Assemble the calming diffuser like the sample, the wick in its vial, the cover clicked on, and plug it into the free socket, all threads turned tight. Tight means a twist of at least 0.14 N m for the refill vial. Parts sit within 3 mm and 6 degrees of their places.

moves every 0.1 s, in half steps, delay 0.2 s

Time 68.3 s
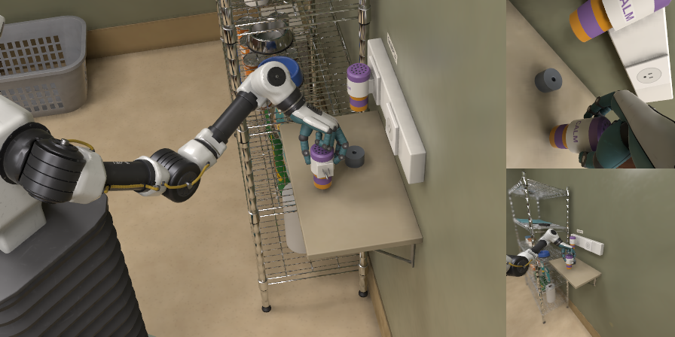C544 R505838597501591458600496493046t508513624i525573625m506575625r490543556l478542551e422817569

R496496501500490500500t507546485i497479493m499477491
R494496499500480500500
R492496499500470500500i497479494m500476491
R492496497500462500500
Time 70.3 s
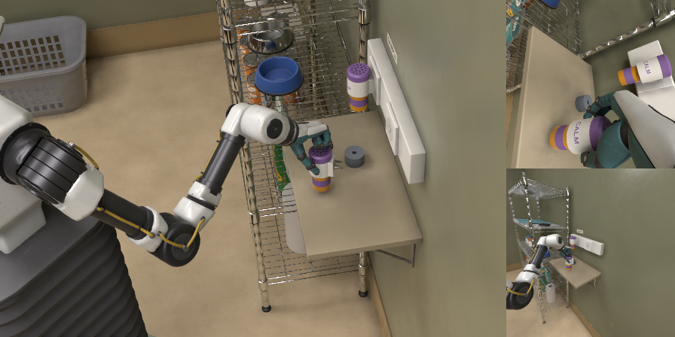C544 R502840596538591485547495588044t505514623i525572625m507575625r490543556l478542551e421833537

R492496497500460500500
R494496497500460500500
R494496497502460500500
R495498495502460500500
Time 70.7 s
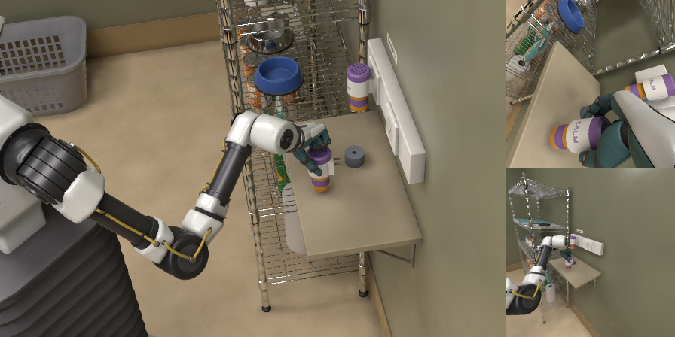C544 R502840596540591497520495598045t507514624i526572625m507575625r490543556l478542551e426831527

R495500495502464500500
R494504497500472500500
R496506499500484500500
R496506499
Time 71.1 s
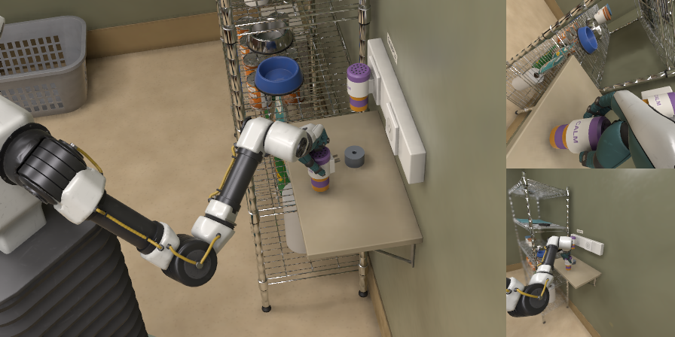C544 R501841596540591508494494600045t507514624i526572625m507575625r490543556l478542551e432827518

hold
hold
hold
R498498502
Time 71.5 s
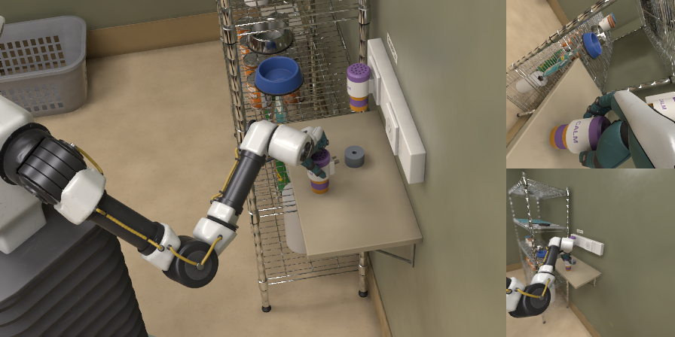C544 R501842596539591510490494599045t507514624i526572625m507575625r490543556l478542551e433826516

R498502502
R498508502
R496512499
R496518499
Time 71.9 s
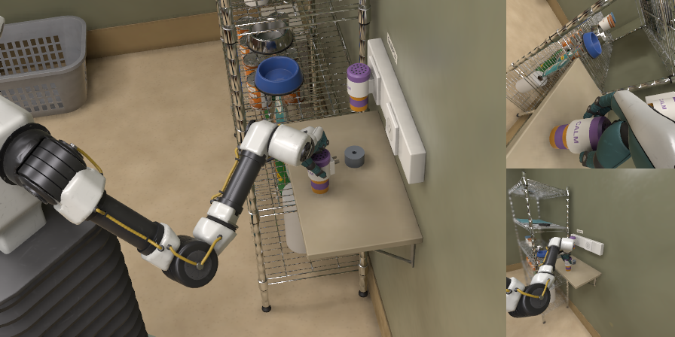C544 R501842596539591510490494599045t507514624i525572625m507575625r490543556l478542551e433826517

R498522500
R498528500500504502500
R498532502499518504500
R499536504497532504500
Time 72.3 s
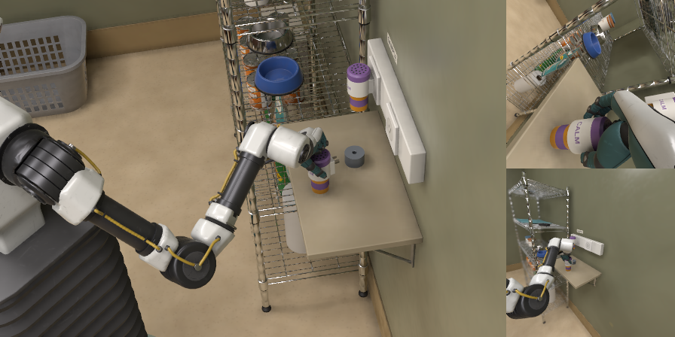C544 R501843596541591511490493599044t505514623i525572625m506575625r490543556l478542551e432826516

R501538504497540504500
R502540502495542505500
R502542500495542505500
R504544501495540507500
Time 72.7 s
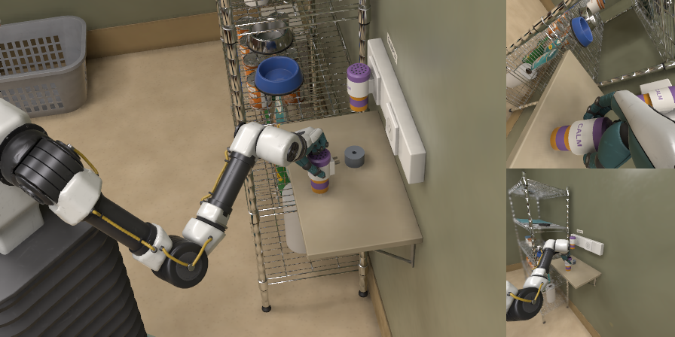C544 R501843597543590504510491599043t501514623i525570624m507575625r490543556l478542551e428830520

R502544498495532507500
R503546496495522507500
R501548494493516507500
R501548494493516507500
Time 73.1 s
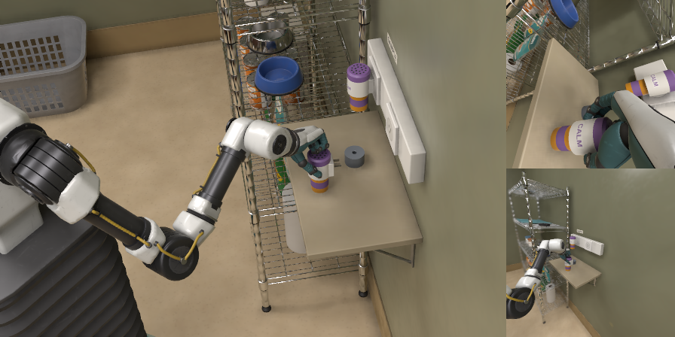C544 R501843597542591495532490594043t500514622i525570624m507575625r490543556l478542551e422834528

R501548494494516509500
R501548494494516509500
R503548492494516509500
R501548492494518509500
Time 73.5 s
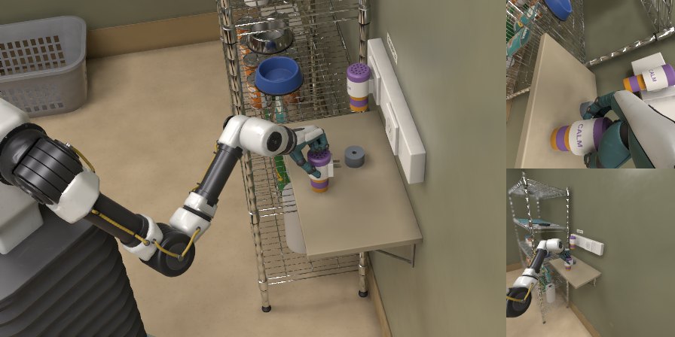C544 R501843598542590492541490591043t500514622i525570624m507575625r490543556l478542551e420835532

R501548492494518509500
R501550492492516509500
R501550492494516509500
R501548492494520509500
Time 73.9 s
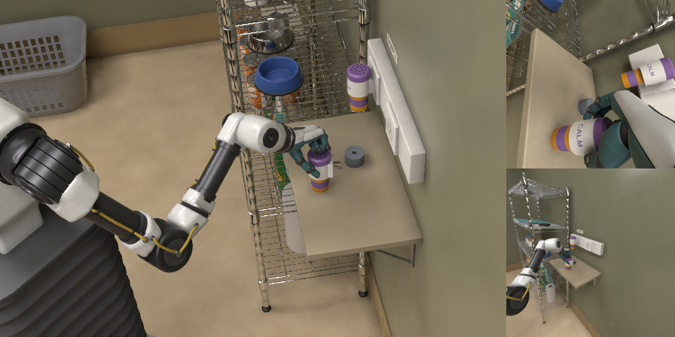C544 R501843598541590488549489586043t500514622i525570624m507575625r490543556l478542551e418835535

R501550492494528509500
R501550492494538509500
R501550492494542511500
R501550494496544511500
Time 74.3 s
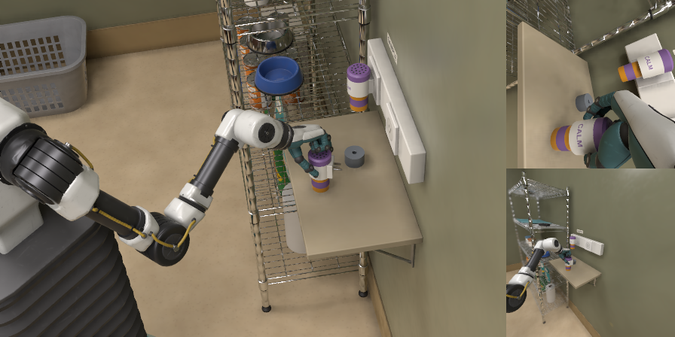C544 R502843598539590482561489579043t500515622i525570624m507575625r490543556l478542551e416835540

R499550494496544511500
R499550494496544509500
R499550494496544509500
R497550493496544511500
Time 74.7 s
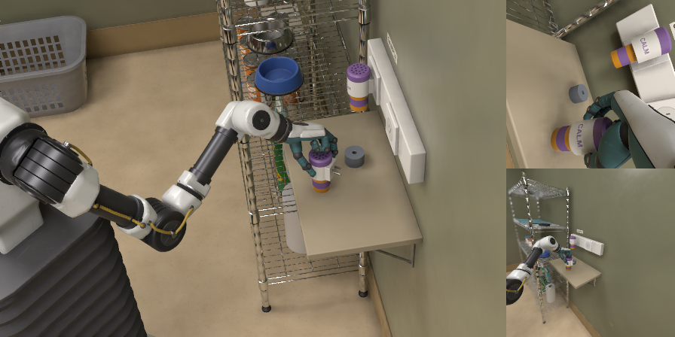C544 R503843598532591473580489559043t500515622i525570624m507575625r490543556l478542551e414834549

R497550493498542512500
R497550493498542510500
R497550493498544510500
R497550495498540510500
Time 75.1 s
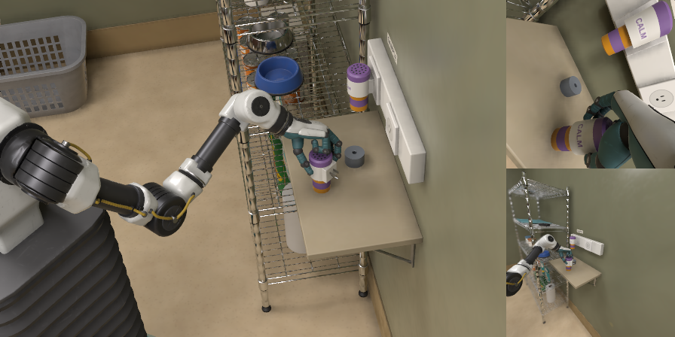C544 R504843598523591466593489534043t499515622i525570624m507575625r490543556l478542551e415830556

R493550495500524510500
R491550494500510510500
hold
hold
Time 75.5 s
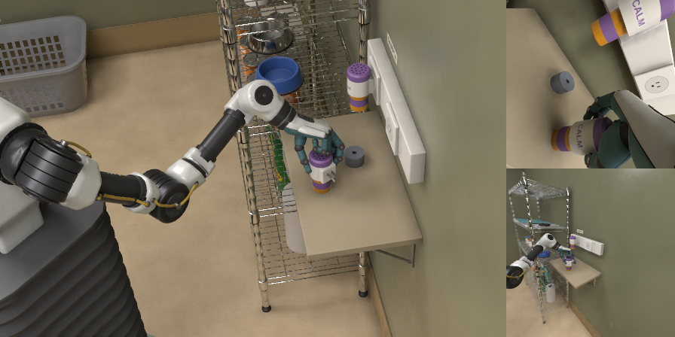C544 R504843598516591462598489515043t499515622i525570624m507575625r490543556l478542551e416826562

R491546494t518544487i496483495m499478493
R491538494t518542489i497484496m499479494
R491526494t517540490i497485496m499480494
R491510494t517538491m499481494
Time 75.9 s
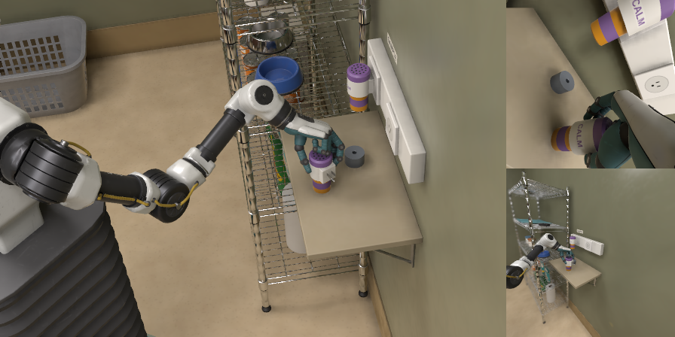C544 R504843598515591462598489515043t499515622i525570624m506575625r490543556l478542551e417826562

R491496494t516537491i497485496
R492484497t514537491m500482494
R494478499t511536491i497485496
R496478499t507536491m500483495
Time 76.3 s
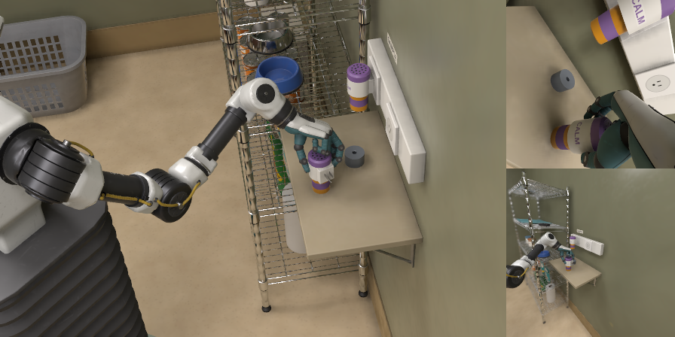C544 R503843597512591461599493514045t506514623i525572625m505575625r490543556l478542551e417826562

R496484499t504536491
Ri498484496
Rt504535491
hold
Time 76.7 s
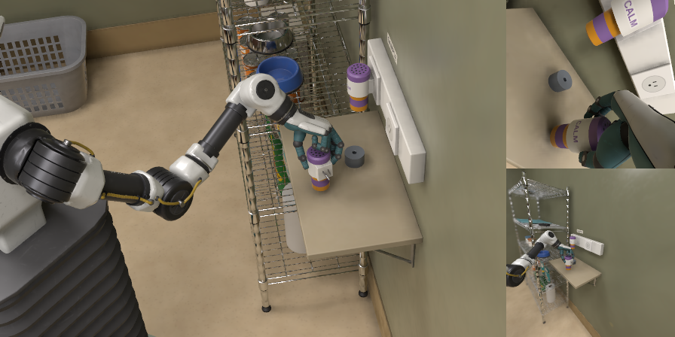C544 R503840597511592462599494514045t507514624i524573625m506575625r490543556l478542551e417825563

hold
R496488499t505534492
R498480500500494500500
R503464496500482500500
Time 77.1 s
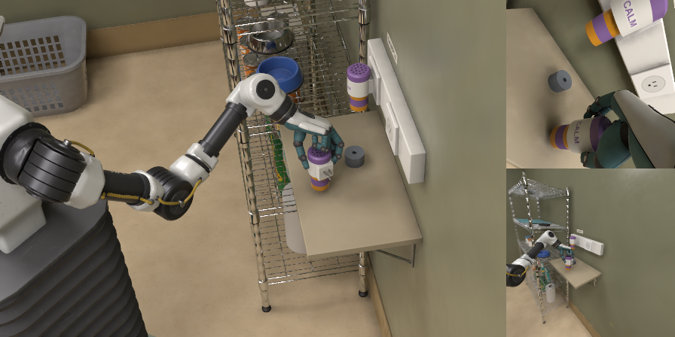C544 R503840597511592462599494514045t505514623i525572625m506576626r490543556l478542551e417825563

R509456494500466500500
R514450490500452500500
R521450487500442500500t506533492i497485497m500482494
R527450485500436500500
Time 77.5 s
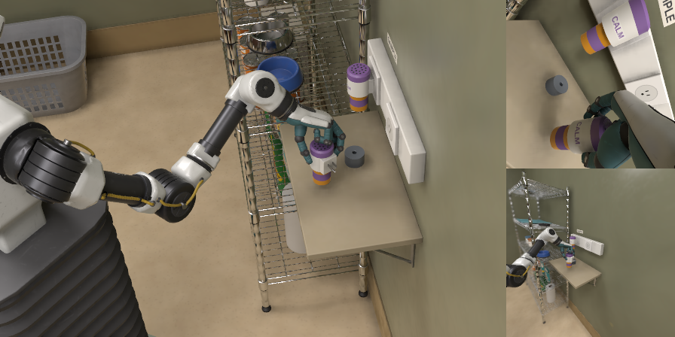C544 R505834596517592464595494529045t504514623i525572625m506576626r490543556l478542551e419825561

R531450483500434500500
R532450479500436500500
R534452478500436500500
R535452476502436500500
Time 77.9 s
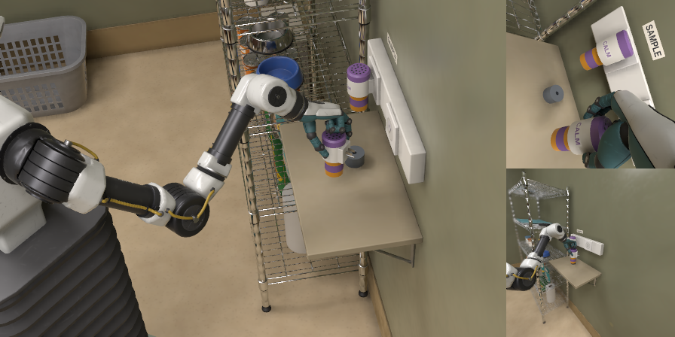C544 R512824594530592474574494567044t502515623i525572625m507576626r490543556l478542551e427825551

R537450476502436500500
R533452475502442500500
R529456477502448500500
R519466483502464500500
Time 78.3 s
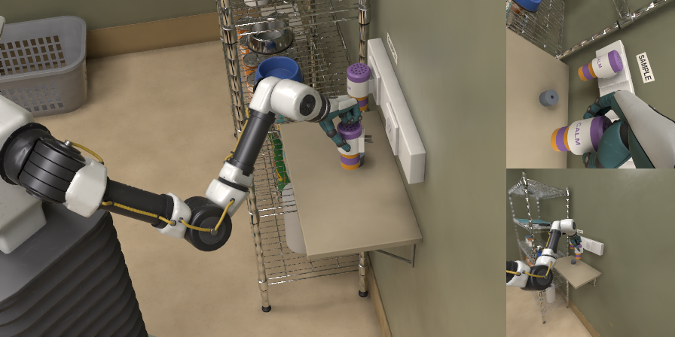C544 R519816590539592489539494592044t502515623i525572625m507576626r490543556l478542551e440818534

R512476490502478500500
R503488496500490500500
R498492498500496500500
hold
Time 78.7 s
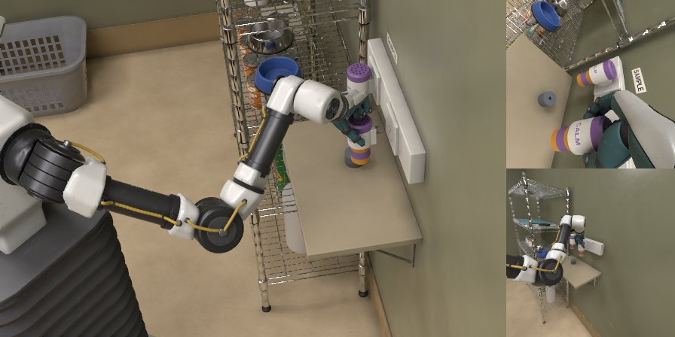C544 R524811587540592499517494598044t502515623i525572625m507576626r490543556l478542551e448809525

hold
R498496500
hold
hold
R500496502502502500500
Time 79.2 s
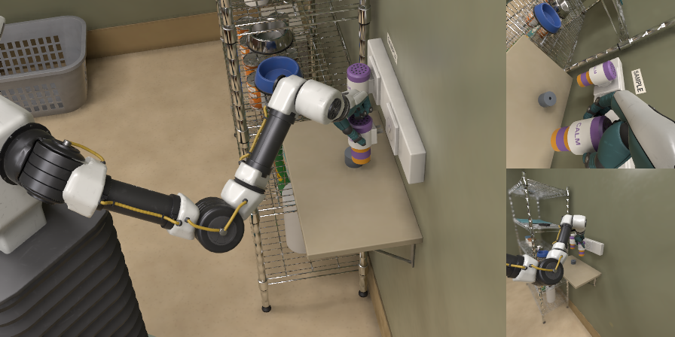C544 R524810587539592500516494599044t502515623i525572625m507576626r490543556l478542551e448809525

R504498503504506501500
R508498501506508501500
R508496501508508501500
R508496501506506503500
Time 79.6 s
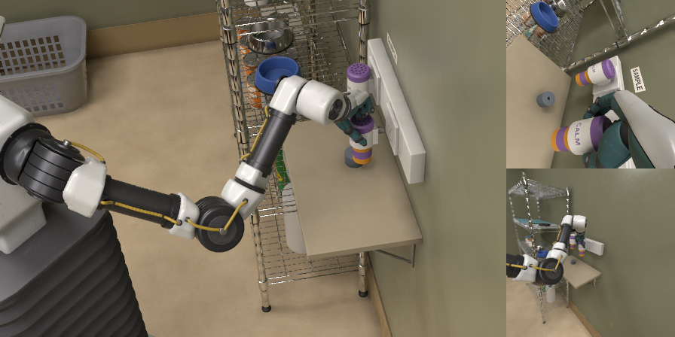C544 R525811587539592500518492598044t502515623i525572625m507576626r490543556l478542551e448809525

R508496501504504501500
R508496503
R508494501
R508494501
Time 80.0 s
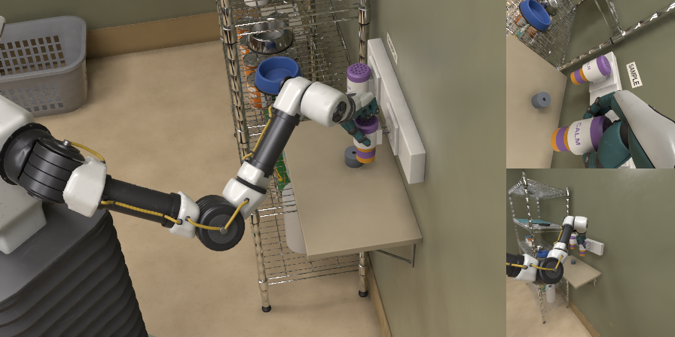C544 R527811588538593502522489597044t502515623i525572625m507576626r490543556l478542551e448808526

R508496501
R508496501
R508494501
R508494501
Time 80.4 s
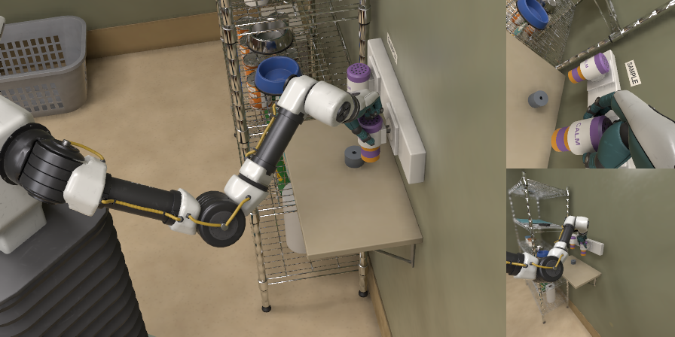C544 R529811588538593502522489597044t502515623i525572625m507576626r490543556l478542551e449807527

R508496501
R508496501
R508494501
R508496501
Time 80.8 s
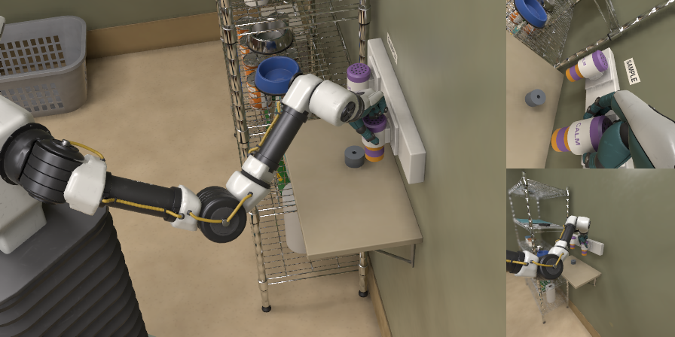C544 R532811589538593502522489597044t502515623i525572625m507576626r490543556l478542551e449806529

R510496502t505533493
R512498500
R498498500
hold
